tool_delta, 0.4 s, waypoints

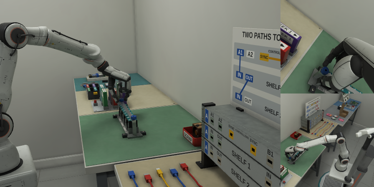R -119 429 1548, 4 100 1, 97 -4 24, 14, tips 14 41 176, 29 89 179, 9 63 99, -14 58 89, -31 58 80. Base. Camera 530, -1 25 97, 100 4 0

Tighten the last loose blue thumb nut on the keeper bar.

R500500500499500500486t494516500i507484498m500500499r500500500l501500500 B500500500
